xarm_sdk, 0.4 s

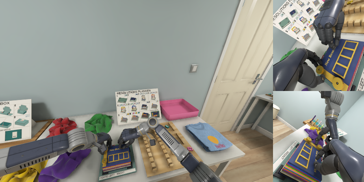R 492 -13 84, 1 44 -90, 0 90 44, 0, tips 15 39 123, 16 59 125, 6 44 74, -10 40 66, -22 39 59. L 501 85 85, -1 1 -100, -84 54 1, 29, tips 15 -25 124, 24 -69 126, 7 -69 125, -10 -40 66, -22 -40 59. Base. Head -12 24. Camera 120 -20 615, 89 -19 -41, -21 -98 0
right.set_servo_cartesian([492.3, -12.9, 83.8, 154.0, 0.3, 179.6])
right.set_gripper_position(0)
right.move_thumb(15.0, 38.6, 123.0)
right.move_index(16.0, 58.5, 125.4)
right.move_middle(6.1, 44.0, 74.5)
right.move_ring(-10.3, 40.3, 65.8)
right.move_little(-21.8, 38.7, 59.1)
left.set_servo_cartesian([501.4, 85.5, 85.4, 179.6, 0.1, -123.0])
left.set_gripper_position(257)
left.move_thumb(15.2, -25.0, 124.2)
left.move_index(24.0, -68.9, 125.5)
left.move_middle(6.5, -69.0, 125.3)
left.move_ring(-10.0, -40.3, 65.7)
left.move_little(-21.8, -39.6, 58.5)
base.move(0.0, 0.0, 0.0)
head.move(-12.0, 24.1)

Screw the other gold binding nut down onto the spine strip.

right.set_servo_cartesian([491.9, -11.2, 68.6, 154.8, -0.1, 179.8])
right.set_gripper_position(255)
right.move_thumb(13.2, 8.1, 126.8)
right.move_index(15.9, 58.7, 125.1)
right.move_middle(5.9, 43.2, 74.1)
right.move_ring(-10.1, 40.5, 65.4)
right.move_little(-21.5, 38.7, 59.2)
left.set_servo_cartesian([504.7, 86.2, 85.6, 179.9, 0.0, -85.2])
left.set_gripper_position(190)
left.move_thumb(15.2, -29.0, 124.2)
left.move_index(24.0, -63.9, 125.5)
left.move_middle(6.5, -64.5, 125.3)
left.move_ring(-10.0, -40.4, 66.2)
left.move_little(-20.7, -38.6, 59.8)
base.move(0.0, 0.1, 0.0)
head.move(-12.0, 24.0)
